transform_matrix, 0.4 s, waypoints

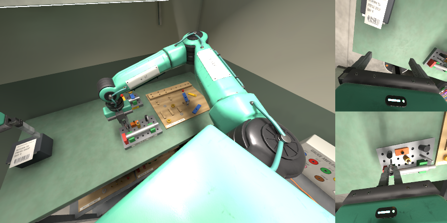R 514 -98 977, 0 -1 -100, -20 -98 1, 14. L 566 238 1093, 0 0 -100, 0 -100 0, 110. Base. Head -40 48. Camera 116 -50 1444, 51 -43 -75, -64 -77 0
right matrix: 0.981 -0.196 0.002 0.514 -0.196 -0.981 -0.007 -0.098 0.003 0.006 -1.000 0.977; gripper: 0.014
left matrix: 1.000 0.000 -0.002 0.566 0.000 -1.000 -0.001 0.238 -0.002 0.001 -1.000 1.093; gripper: 0.110
base: 0.000 0.000 0.000
head: -0.695 0.843

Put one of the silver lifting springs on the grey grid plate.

right matrix: 0.981 -0.195 0.003 0.514 -0.195 -0.981 -0.005 -0.098 0.004 0.005 -1.000 0.967; gripper: 0.000
left matrix: 1.000 0.000 -0.001 0.566 0.000 -1.000 -0.001 0.238 -0.001 0.001 -1.000 1.093
